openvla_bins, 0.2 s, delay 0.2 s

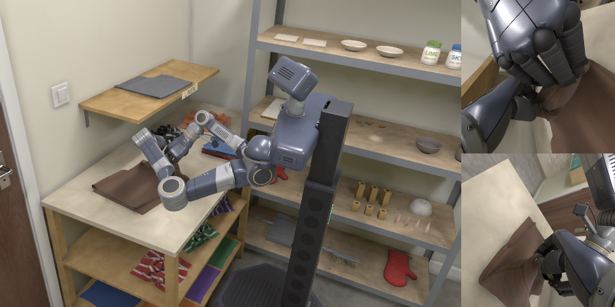R -242 43 1667, -41 59 69, -54 46 -71, 0, tips 15 49 121, 18 59 126, 3 54 125, -13 50 122, -28 51 109. L -335 9 1713, -37 55 75, -54 52 -66, 0, tips 17 -49 120, 17 -61 126, 4 -53 125, -12 -50 121, -28 -52 110. Base. Camera 1837, 7 -86 -50

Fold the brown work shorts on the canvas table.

128 128 128 128 128 128 0 128 128 128 128 128 128 128 128 128 128 128 128 128 128 128 128 128 128 128 128 128 0 128 128 128 128 128 128 128 128 128 128 128 128 128 128 128 129 168 128
